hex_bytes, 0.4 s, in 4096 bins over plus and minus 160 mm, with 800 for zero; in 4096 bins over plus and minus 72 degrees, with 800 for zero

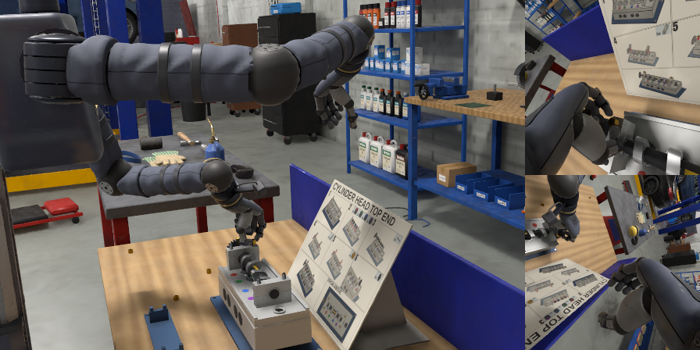R 161 217 1348, 32 92 23, -66 4 75, 44, tips 15 17 124, 21 76 126, 4 76 125, -12 77 122, -27 78 110. L -52 524 1452, 1 100 -2, -51 -1 -86, 8, tips 17 -30 107, 18 -63 108, 7 -44 74, -10 -40 66, -22 -39 59. Base. Camera 1452, -1 23 97, 100 5 0

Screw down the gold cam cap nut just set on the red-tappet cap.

8008008008008008008A28008008008008008008008008008008008008008008008007FE8048037FE862F72800800800811851803800800800800800800800800800800800800
